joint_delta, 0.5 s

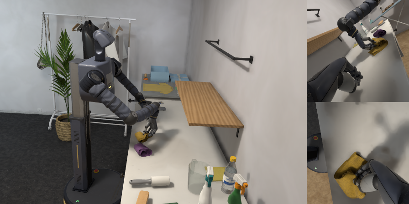R joints 50 2 -79 76 52 -101 16, 384 -10 143, -42 -63 -65, 36 54 -76, 0, tips 19 43 123, 21 60 126, 4 56 125, -12 52 122, -28 53 110. L joints -33 64 -11 114 -54 15 93, 350 240 156, 26 -29 -92, -63 68 -39, 0, tips 10 -42 121, 21 -48 125, 4 -51 126, -13 -51 122, -27 -53 109. Torso joints 752. Base. Camera 683 -1699 1042, -14 93 -35, 98 17 6

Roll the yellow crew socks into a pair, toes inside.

R494486488504493501497500t502534479i498474488m500492495r500500500l500500500 L503499498500500501500500t499500500i500501499m501502499r500500500 B500500500
